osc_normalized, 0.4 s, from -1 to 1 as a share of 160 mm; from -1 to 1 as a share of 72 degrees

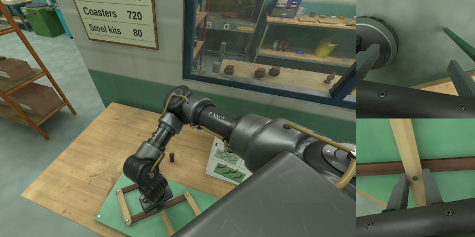R 308 -66 73, 0 0 -100, -1 -100 0, 23. L 331 450 162, 0 0 -100, 99 13 0, 110. Base. Camera 118 -41 769, 59 -36 -72, -52 -85 0

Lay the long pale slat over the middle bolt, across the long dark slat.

[0.000, 0.001, -0.073, -0.003, 0.002, 0.000, 1.00, 0.000, 0.000, 0.000, 0.000, 0.000, 0.000, -1.00, 0.000, 0.000, 0.000]
